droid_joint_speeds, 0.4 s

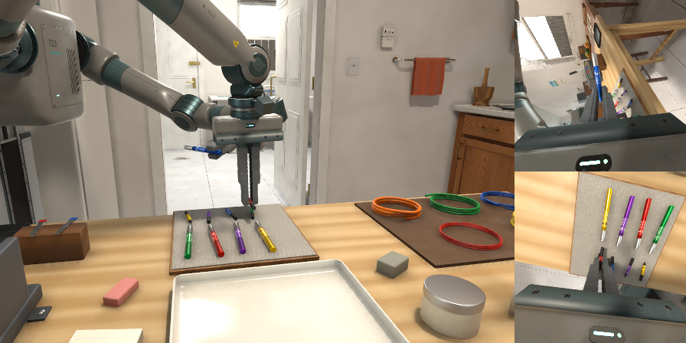R joints -61 137 34 95 112 -53 -67, 631 -375 51, 2 2 -100, -98 -20 -3, 7. L joints 59 -8 -50 51 -67 87 -170, 555 -260 125, -59 -77 -26, 16 21 -97, 10. Torso joints 669. Camera 611 -1061 296, 5 96 -27, 100 -5 0

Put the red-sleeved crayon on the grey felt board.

[-0.13, 0.28, -0.28, -0.45, 0.48, 0.13, -0.25, 1.00, 0.00, 0.00, 0.00, 0.01, 0.00, 0.00, 0.00, 1.00, 0.001]
